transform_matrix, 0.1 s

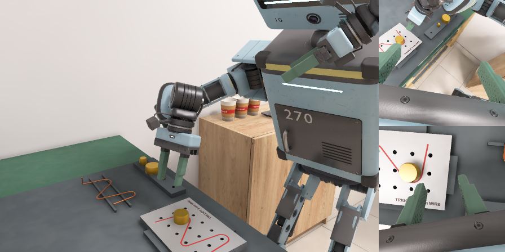R 554 -167 915, 33 5 -94, 13 -99 0, 46. L 369 42 1188, 23 -76 -61, -94 -34 7, 110. Camera 998 355 1278, -67 -68 -31, -71 70 0
right matrix: 0.934 0.135 0.330 0.554 0.126 -0.991 0.048 -0.167 0.334 -0.003 -0.943 0.915; gripper: 0.046
left matrix: 0.259 -0.937 0.234 0.369 -0.557 -0.343 -0.757 0.042 0.789 0.066 -0.611 1.188; gripper: 0.110

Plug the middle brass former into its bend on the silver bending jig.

right matrix: 0.937 0.112 0.330 0.535 0.104 -0.994 0.041 -0.214 0.333 -0.004 -0.943 0.914
left matrix: 0.259 -0.937 0.234 0.369 -0.557 -0.343 -0.756 0.042 0.789 0.066 -0.611 1.188
